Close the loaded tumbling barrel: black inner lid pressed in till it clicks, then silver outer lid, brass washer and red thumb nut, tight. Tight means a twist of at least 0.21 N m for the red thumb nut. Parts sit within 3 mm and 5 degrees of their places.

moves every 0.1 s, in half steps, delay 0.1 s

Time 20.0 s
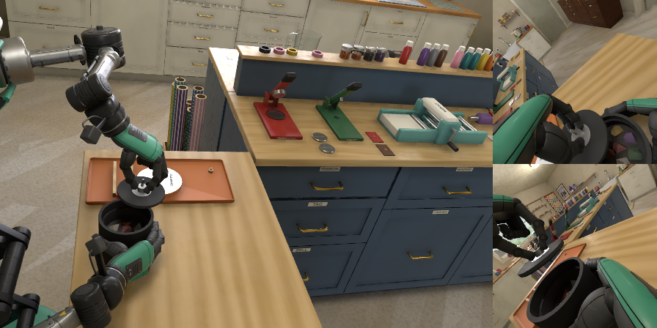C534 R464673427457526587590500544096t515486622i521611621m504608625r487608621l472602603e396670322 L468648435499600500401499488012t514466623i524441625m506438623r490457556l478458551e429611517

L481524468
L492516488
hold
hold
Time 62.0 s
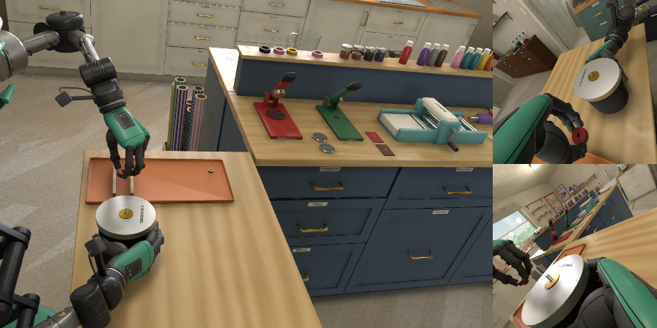C534 R464673426457526587590499544096t515487622i521611622m504608626r487607622l472601603e396670322 L455656460501600500417500556021t515473624i524438626m506437625r490458559l478459554e396617550

L507466477500464500500
L507470477500462500500
L508472475500462500500
L507476473500464500500
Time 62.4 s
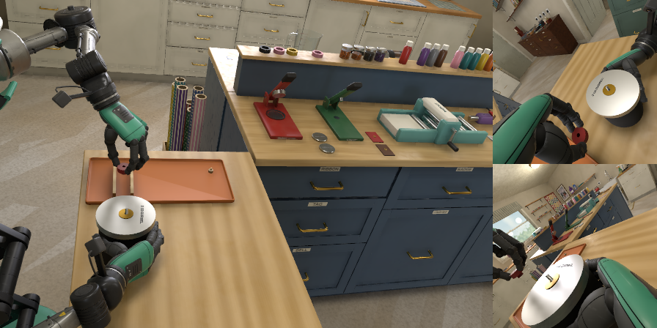C534 R464673426457526587590499544096t515487622i521611622m504608626r487607622l472601603e396670322 L457649455500600500405500532021t515473624i524438626m506437625r490458559l478459553e404610545

L508480469500464500500
L509488467502464501500
L510492465502462501500
L511496463500462500500
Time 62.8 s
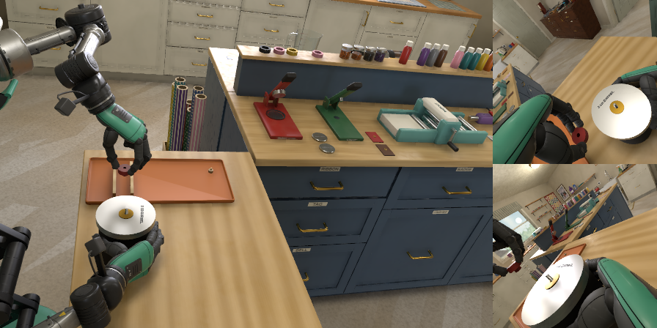C534 R464673426457526587590499544096t515487622i521611622m504608626r487607622l472601603e396670322 L459645448500600500400500506021t515473624i524438626m506437625r490458559l478459553e414605535

L511498461500464500500e539472436
L511500461500464500500
L510500461501464498500
L510502461501464498500
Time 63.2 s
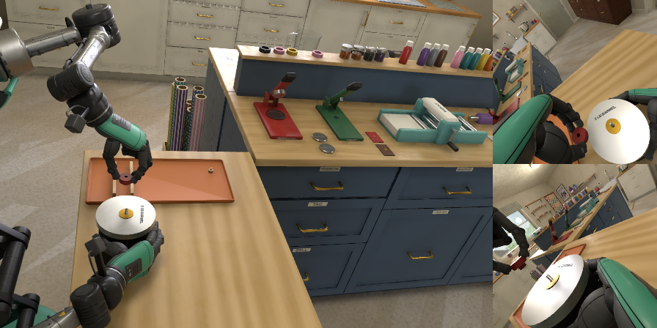C534 R464673426457526587590499544096t515487622i521611622m504608626r487607622l472601603e396670322 L461645440500600500402500478021t515473624i524438626m506437625r490458559l478459553e424599521

L511500461500464500500e523476427
L511502463500464500500e512462427
L509506467500468500500e504458432
L506514474500476500500e501470449
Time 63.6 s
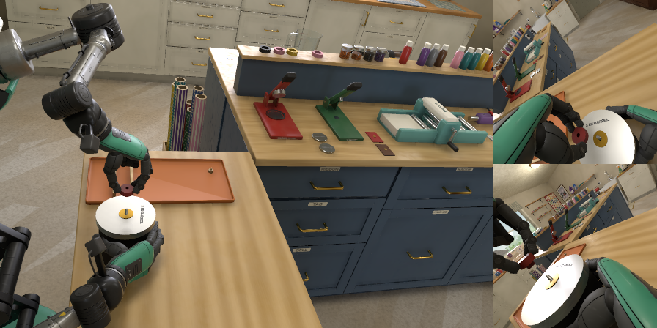C534 R464673426457526587590499544096t515487622i521611622m504608626r488607622l472601603e396670322 L463646433500600500410500456021t515473624i524438626m506437625r490458559l478459553e429594506

L504522484500486500500e503488467
L502516494500494500500
Lt502493499
hold
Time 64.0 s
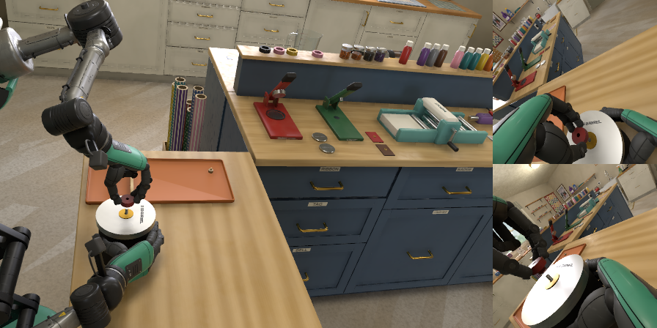C534 R464673426457526587590499544096t515487622i521611622m504608626r487607622l472601603e396670322 L465649429500600500416500445021t515473624i524438626m506437625r490458559l478459553e429591498

hold
Ri499484504r501486503 L498506499
L498512499498500499500
L497514501
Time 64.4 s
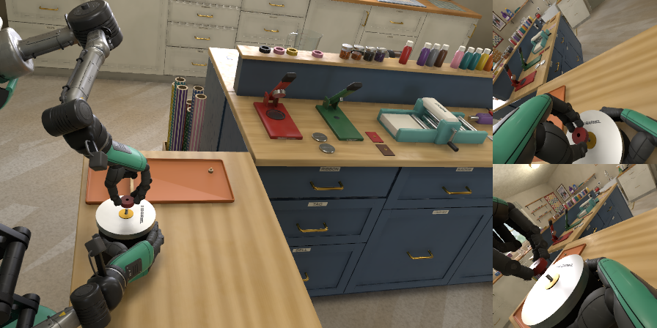C534 R464673426457526587590499544096t515487622i521610622m504608626r488607622l472601603e396670322 L465650429500600500416500445021t515473625i524438626m506437625r490458559l478459553e430591498

L499514502
L500514500
L500512500
hold
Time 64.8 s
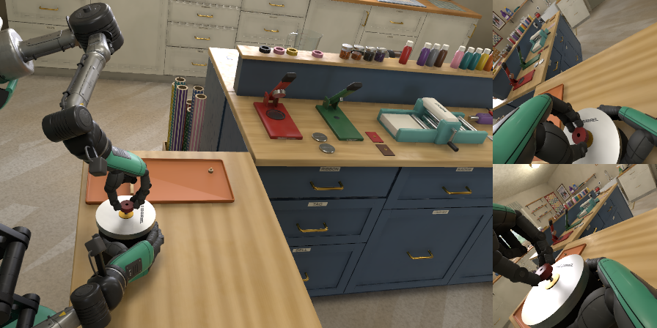C534 R464673426457526587590499544096t515487622i520609622m504608626r488607622l472601603e396670322 L464653428500600500416500445021t515473625i524438626m506437625r490458559l478459553e430592498

L499502502
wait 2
Lt501494499i499504499m500501500
Lt500498500i500501500m500501500
Lt500501500i500499500m500499500
Lt500501500i500499500m500498500
Lt500502500i500498500m500498500
Lt500502500i500497500m500497500
Lt500505500i500493500m500494500r500500501l500500501
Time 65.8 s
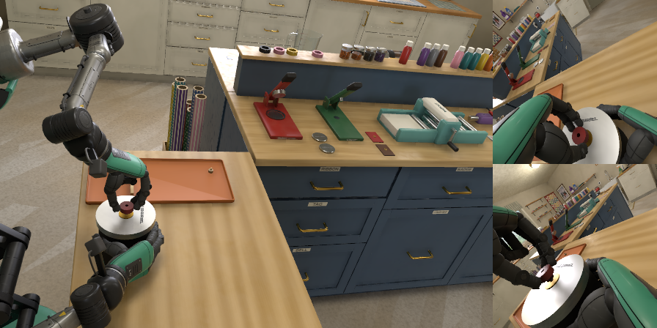C534 R464673426457526587590499544096t515487622i520609622m504608626r488607622l472601603e396670322 L464654429500600500416500445024t515475625i525436626m506436625r490458559l478459553e430593498

Lt500504500i500492500m500493500r500500502l500502503
Lt500502499r500500503
Li499498499l501501504
Lt500499500r500500502l501501502
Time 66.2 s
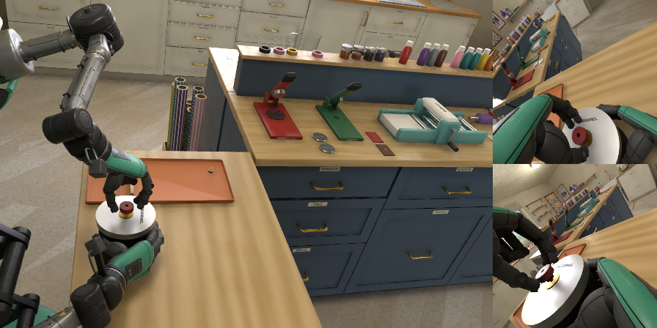C534 R464673426457526587590499544096t515487622i520609622m504608626r488607622l472601603e396670322 L464654429500600500416500445036t515479625i525428626m506429625r490458561l478461556e430593498

Lr500500502l501500502
Ll500500502
Lr500500502
Lr500501501
L499498497r500501501
L496498488
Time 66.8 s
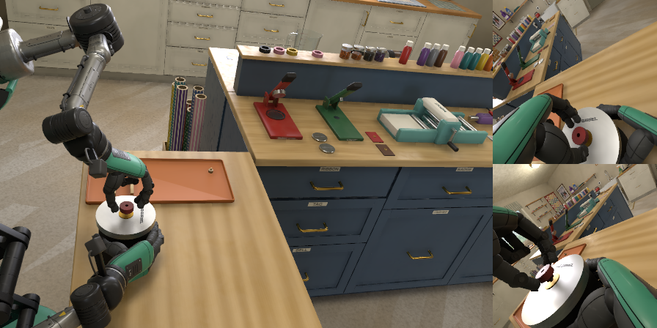C534 R464673426457526587590499544096t515487622i520609622m504608626r488607622l472601603e396670322 L464654428500600500416500445035t515478625i524428625m506428625r490459565l478461560e430593498

L494496474502500501500r500501501
L495496464
L499498461
L486500466
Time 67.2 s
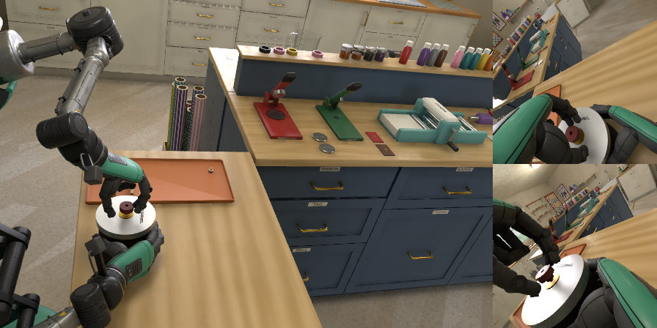C534 R464673426457526587590499544096t515487622i520609622m504608626r488607622l472601603e396670322 L464653423500600501416500445037t515478625i524428625m506424626r490460566l479461560e431593493

L469500476m500505499
Ri501486504m500481502r500486503 L461500495m500507499
L462500515m499508499
L466500531m499506499e492488525
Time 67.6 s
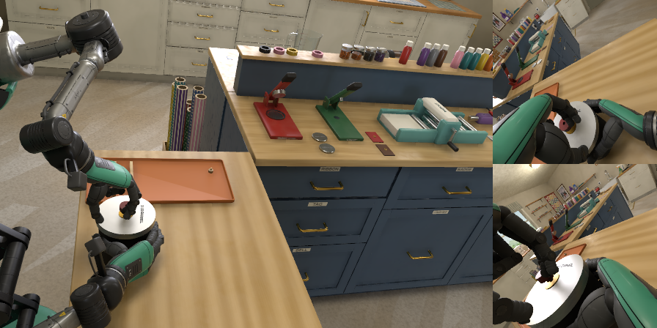C534 R464673426457526587590499544096t516487622i521609622m504608626r487607622l472601603e396670322 L459653419500600500416500446035t515479625i524428625m507429625r490460566l479461560e432593489

L473502539e485476531
L483502541m500498501e480468533
L494500541i500498501m500497501e484478534
L513500538
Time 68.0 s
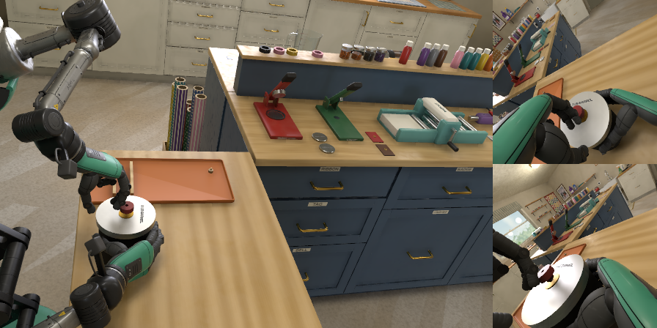C534 R464673426458526587590499544096t516487623i521609622m504608626r487607622l472601603e396670322 L454653426500600500416500446032t515479625i524432624m506431625r490460566l479461560e429588495

L529500529i500494502m500498500
L539498510i501492502
L541500489i501490502
L535500471i502490501
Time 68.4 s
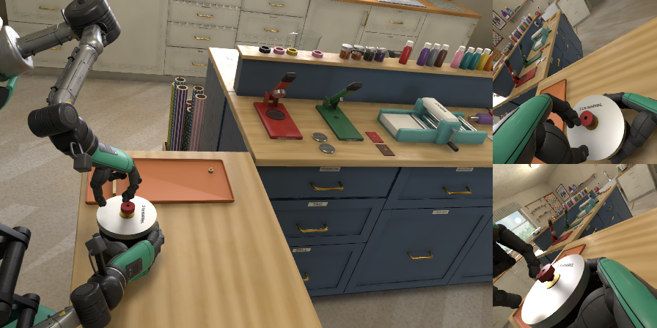C534 R464673426458526587590500544096t516487623i520610622m504608626r487607622l472601603e396670322 L459653431500600500416500445033t515478625i522432625m506428625r490460566l479461560e428588500

L527502459i502494500
L517500459500500500500i501500500
L506500459i500504500
L487500464m500504499
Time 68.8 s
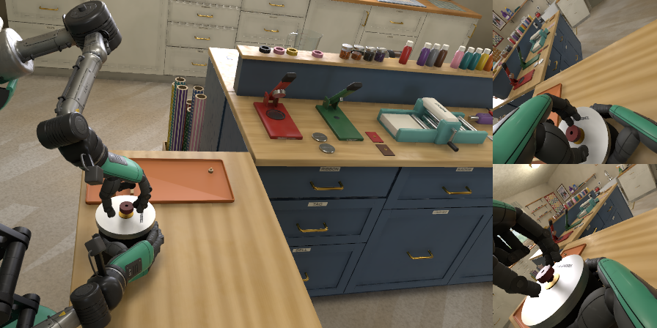C534 R464673426457526587590499544096t515487622i521609622m504608626r487607622l472601603e396670322 L464653423500600501417500445040t515478625i524423626m506424626r490460566l479461560e430590493

L470500473m500506499e498492478
L462500493i500502499m500507498
L462500515m499508498
L466500531
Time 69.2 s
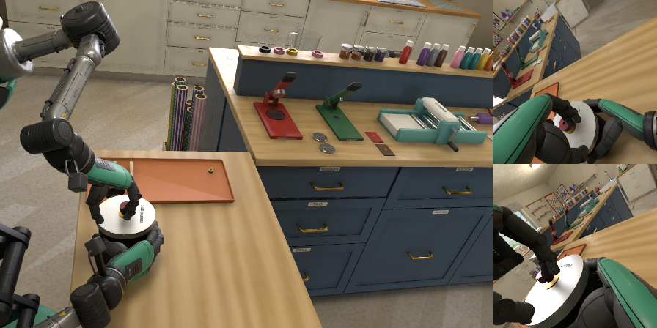C534 R464673426458526587590499544096t515487623i521609622m504608626r487607622l472601603e396670322 L459653419500600500416500445035t515479625i524428625m507429625r490460566l479461560e430589488

L473500539
L484500539m500499501
L494500541m500497501
L513500538i500496501
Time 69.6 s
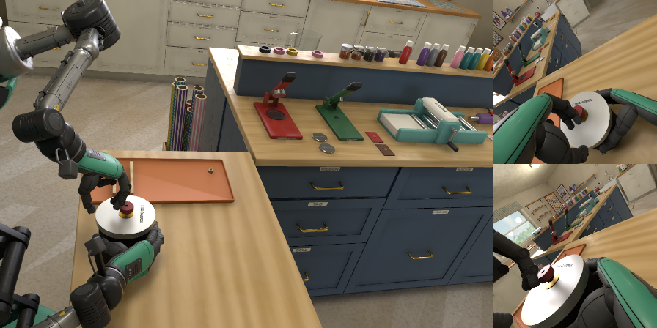C534 R464673426458526587590499544096t515487623i521609622m504608626r487607622l472601603e396670322 L454654426500600500416500445032t515478625i524432624m506431625r490460566l479461560e429588494

L530500527i500494501
L538500507i500491502m500499500
Rt496527503r501486503 L539500488i501489502
L535500471i502489502e505500472
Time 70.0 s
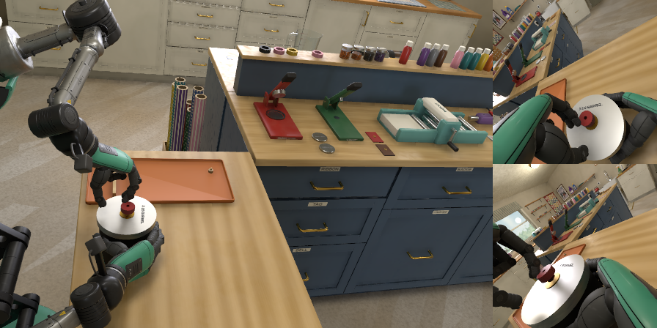C534 R464673426458526587590499544096t516487623i520610622m504608626r487607622l472601603e396670322 L459653430499600501417500445032t515478625i521433624m506428625r490460566l479461560e428589499

L529502460i502492501
L517500457i502500500
L506498459i500504500
L487500464i500505499
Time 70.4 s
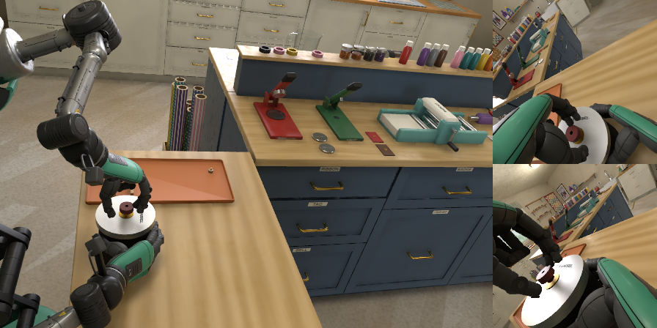C534 R464673426457526587590499544096t515487622i521609622m504608626r487607622l472601603e396670322 L464654423499600501417500445040t515478625i524423626m506424626r490460566l479461560e430590493

L469500475m501506499
L462500493m500507499
L462500515i500501500m499508499
L466500529
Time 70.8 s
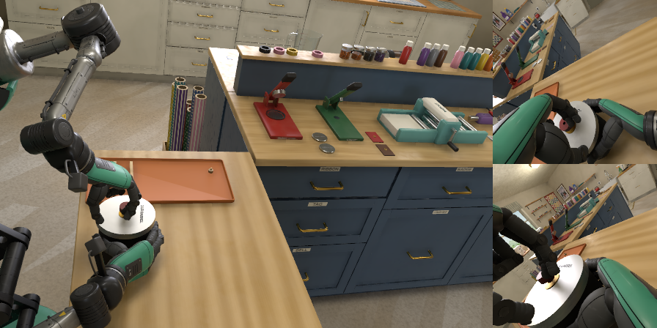C534 R464673426457526587590499544096t515487622i521609622m504608626r487607622l472601603e396670322 L459654419500600500416500445035t515479625i524428625m508429625r490460566l479461560e430590488

L473502539
L483500541m499499500e490490539
L494500541m500497500
L512500535i500496501
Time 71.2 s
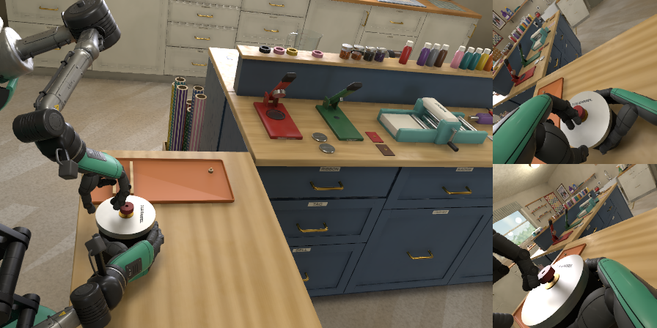C534 R464673427457526587590499544096t515487622i521609622m504608626r487607622l472601603e396670322 L454654426500600500416500445032t515478625i524432625m506431625r490460566l479461560e429588495

L528500527i500494501
L540500508i501491502
L543500490i502489502
L539504484i502489502
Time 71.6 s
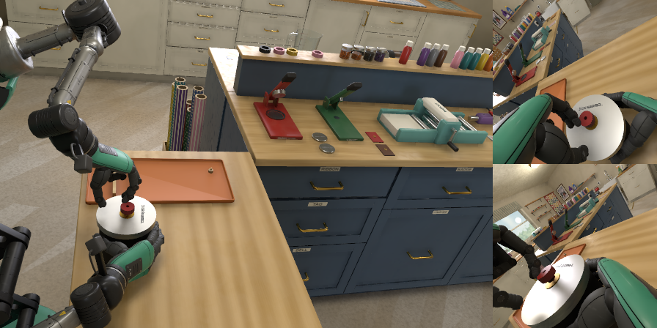C534 R464673426458526587590500544096t515487623i520609622m504608626r487607622l472601603e396670322 L459654431499600501417500445033t515478625i522433625m506429625r490460566l479461560e428589499

L534510486i502493501
L519506495i501501500
Li500504499m500499500
L500500500i500505499
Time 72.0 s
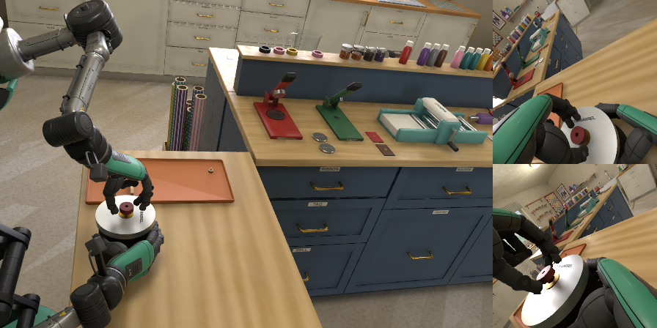C534 R464673426457526587590499544096t515487622i521609622m504608626r487607622l472601603e396670322 L464655428499600501417500445037t515478625i524424626m506429625r490460566l479461560e430591497

Rt498527503i499486504 L500500500
hold
hold
L496494490
L495492476
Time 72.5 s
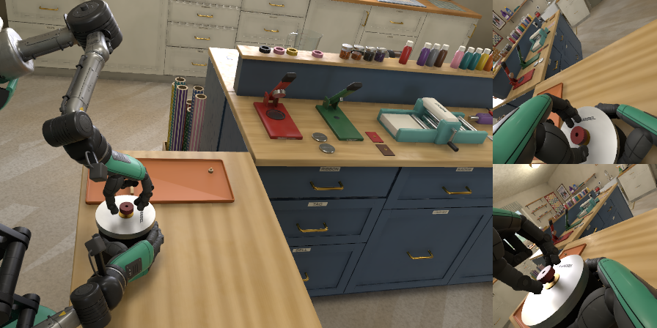C534 R464673426457526587590499544096t515487622i520609622m504608626r487607622l472601603e396670322 L464655428500600500417500445036t515478625i524428625m506428625r490460566l479461560e430591497

L497494466
L498498462m500501500
L486500466
L469500475m500506499
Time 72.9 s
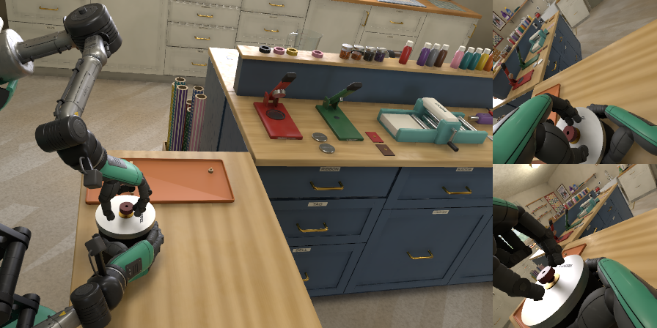C534 R464673426457526587590499544096t515487622i520609622m504608626r487607622l472601603e396670322 L464654421500600501417500445038t515478625i524428625m506424626r490460566l479461560e431591491

L462500493
L460500514m499508499
L466500531m498507499
L473500539
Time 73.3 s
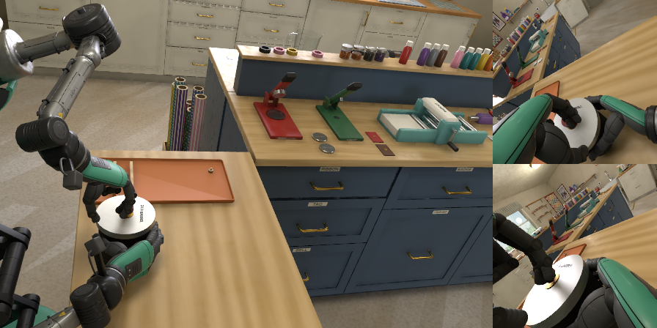C534 R464673426457526587590499544096t515487623i520609622m504608626r487607622l472601603e396671322 L457654419500600500416500446034t515478625i524428625m507430625r490460566l479461560e431590489

L483500541m499500500
L494500541i499498500m500497500
L513500538
L530500527i500495501
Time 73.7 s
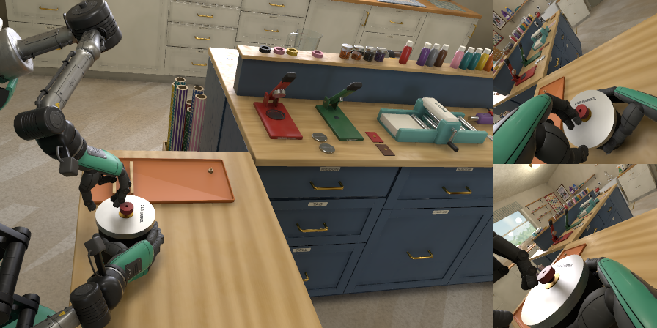C534 R464673427458526587590499544096t515487623i520609622m504608626r487607622l472601603e396670322 L453654428500600500416500445032t515478625i523432624m506430625r490460566l479461560e429590497

L540500508i500492502
L539500488i501491502
L535502471i502491502
L528504462
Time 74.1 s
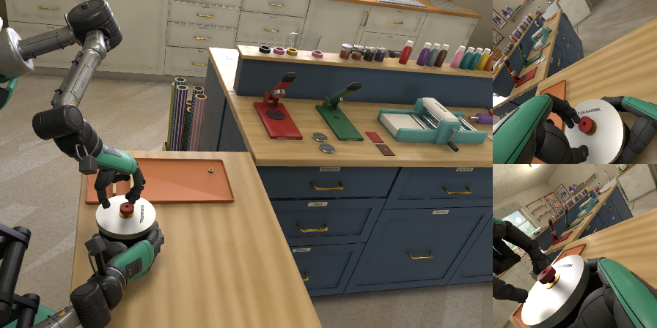C534 R464673426457526587590499544096t515487622i520609622m504608626r487607622l472601603e396670322 L461654429500600501417500445036t515478625i522425626m506429625r490460566l479461560e429591499

L517502459i501501500
L504500458i500503499m501501500
L487500462i500504499
L472498473m500506499
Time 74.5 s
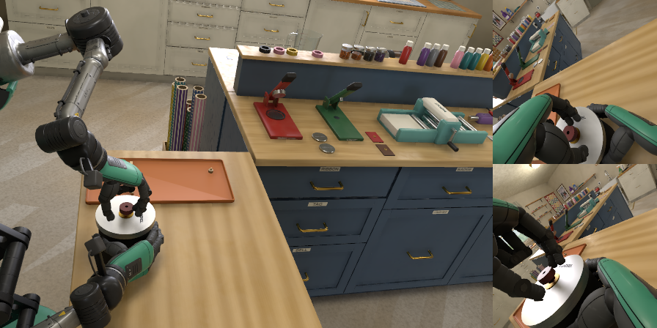C534 R464673426457526587590499544096t515487622i520609622m504608626r487607622l472601603e396670322 L464654421500600501417500445039t515478625i524426626m507423626r490460566l479461560e431592491

L462498493
L461498512m499508499
L467490523m498506499
L485484526e492486520
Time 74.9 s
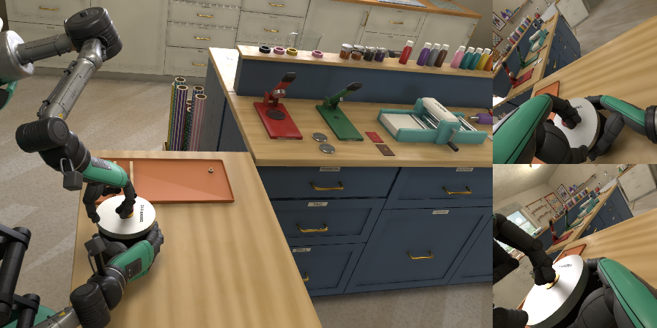C534 R464673426458526587590499544096t515487622i520609622m504608626r487607622l472601603e396671322 L456654420500600500416500445034t515478625i524428625m507431625r490460566l479461560e431592489

L529488535m500498500e493494532
L564500545m500497501e495504543
L551516534
L520522515
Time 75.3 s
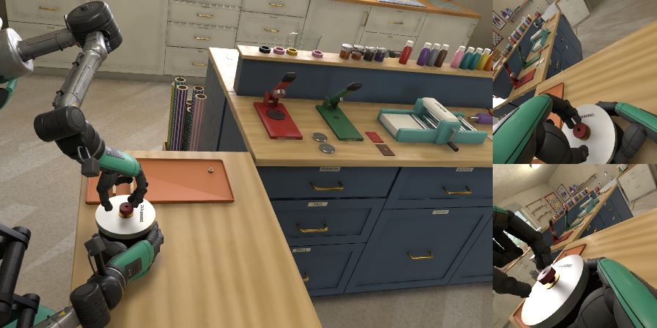C534 R464673427458526587590499544096t515487622i520609622m504608626r487607622l472601603e396670322 L463653428500600500417500445035t515478625i524428625m506429625r490460566l479461560e430591496

L500516500
hold
hold
hold
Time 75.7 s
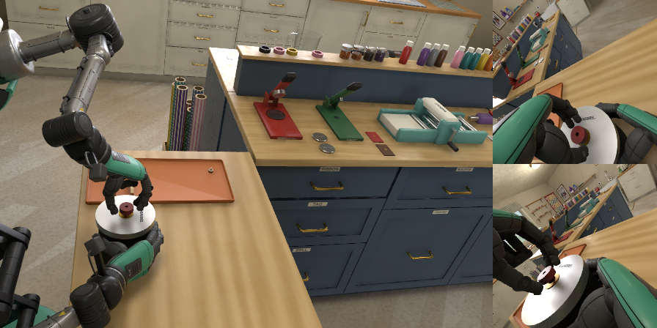C534 R464673426458526587590499544096t515487622i520609622m504608626r487607622l472601603e396671322 L464655428500600500416500445035t515478625i524428625m506428626r490460566l479461560e430593498

L500500500500494500500
L500500500500484500500
L500500500500460500500e503494467
L499498502500436500500e500484448
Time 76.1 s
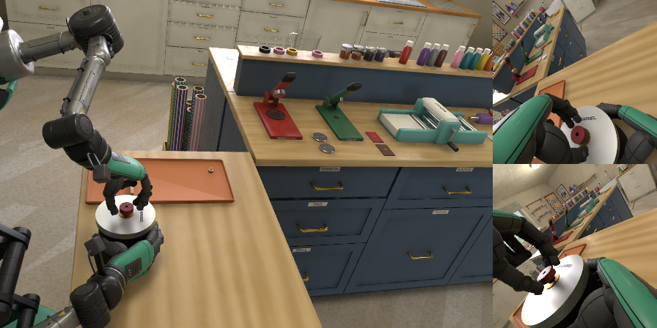C534 R464673427458526587590499544096t515487622i520609622m504608626r487607622l472601603e396671322 L464655428500600500422500438035t515478625i524428625m506428626r490460566l479461560e431593496

L500498500500426500500
L500498500502424501500
L499500502502422501500
L497500501502428501500
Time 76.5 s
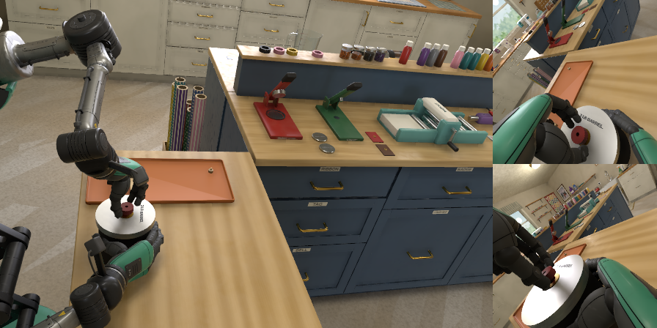C534 R464673426458526587590499544096t515487622i520609622m504608626r487607622l472601603e396670322 L464655429499600500465500406035t515478625i524428625m506428626r490460566l479461560e432593485

L498500499500454500500
L500500500
hold
Rt497527503i501485505
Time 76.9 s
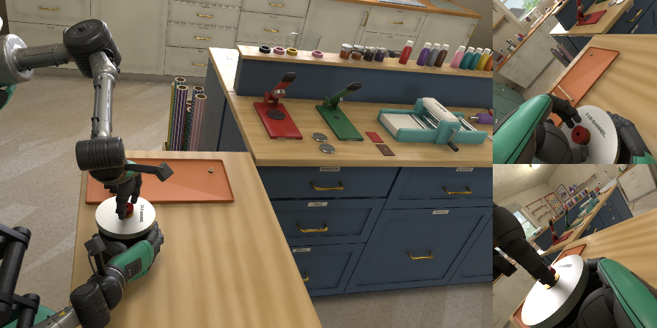C534 R464673426458526587590499544096t515487622i520609622m504608626r487607622l472601603e396670322 L464655429500600500492500400035t515478625i524428625m506428626r490460566l479461560e433596480

Lt500496500i500503500m500504500
L502500501500502500500t500494500i500509500m500506500
L504500502500504500500t500494500i500505500m500506500
L502500501500508500500t500495500i500506500m500506500
L502500501500518500500t500498499i500501499m500501499
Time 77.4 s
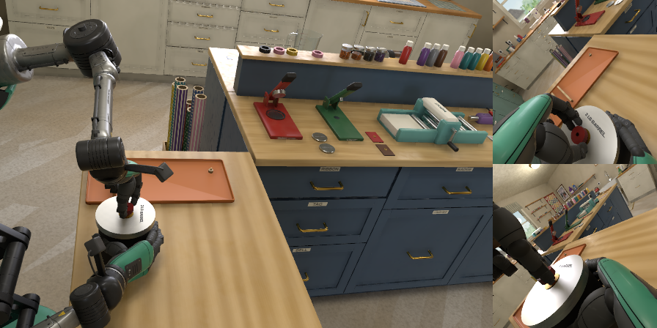C534 R464673426458526587590499544096t515487622i521610622m504608626r487607622l472601603e396670322 L464655429499600500491500400025t515474625i524434626m506434626r490460566l479461560e433596481

L502500501500554500500t501493498i499503499m500502498r500500499l500500499
L502500501498590499500t501489497i499504499m500504498r500500497l501500497
L500498500498606499500t501487497i499505499m500505498e485472567
L499498502500610500500t499487496m500505498r500500497l501499497
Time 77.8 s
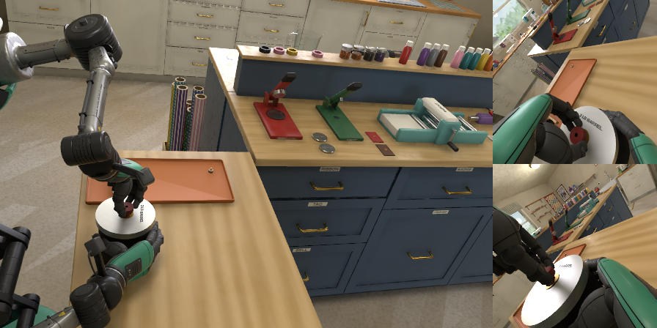C534 R464673426458526587590499544096t515487622i521610622m504608626r487607622l472601603e396670322 L465656428499600500455500411020t516472624i523437625m506436625r490460565l479461559e432594486

L501500503500610500500r500500497l501500497e481490589
L502500501498610499500t498487496i499505498m500506498r500500497l501500498
L502498501498612499500r500500497l500500498e474514602
L500498500497612501500t497486497i500504499r500500497l500500498
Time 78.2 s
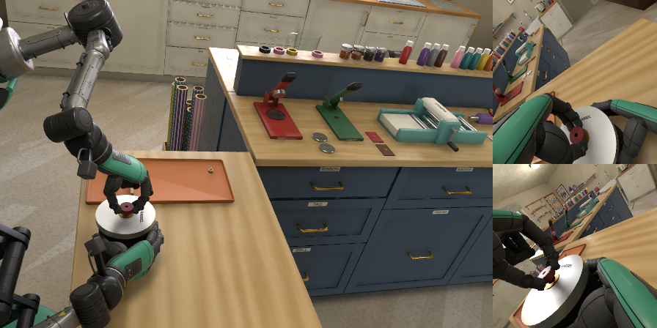C534 R464673426458526587590499544096t515487622i521610622m504608626r487607622l472601603e396670322 L464656428499600501405499470019t517471624i523438624m506437624r490460561l479461555e428592504

L500498500497610501500l500500498e470536596
L500498500496610500500
L502498501496606498500r500499498l500499499
L503500499496600498500
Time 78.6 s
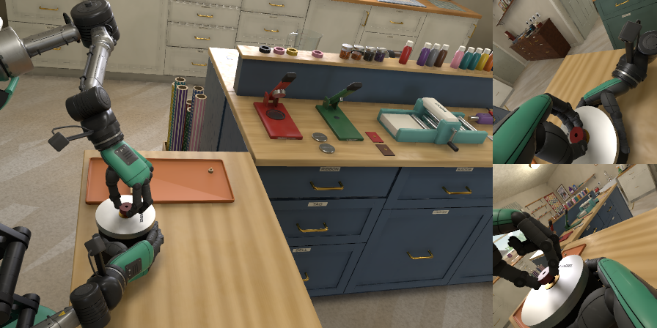C534 R464673426458526587590499544096t515487622i521610622m504608626r487607622l472601603e396670322 L464656428499600501413498549019t516471624i524438625m506436625r491460558l479461553e423598522

L503498499496596500500
L503498499497596501500t497486496r499499499l500499499e514568502
L503498497496580500500
L503498497496544500500
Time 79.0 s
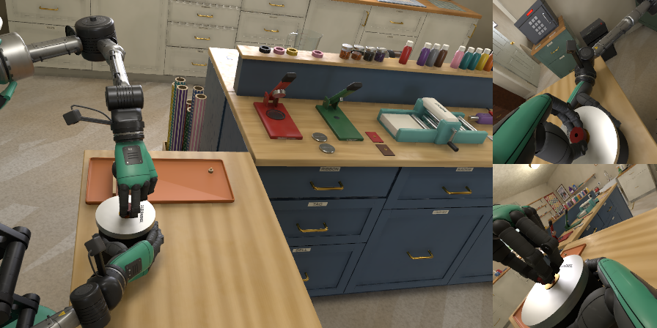C534 R464673426458526587590499544096t515487622i521610622m504608626r487607622l472601603e396670322 L464656428500600502466499594019t517472625i524439625m506437625r490459557l479459552e423611527

Lm500504499r500498499l500499499
hold
hold
L503498497499494502500t497492498i500502499m500502499
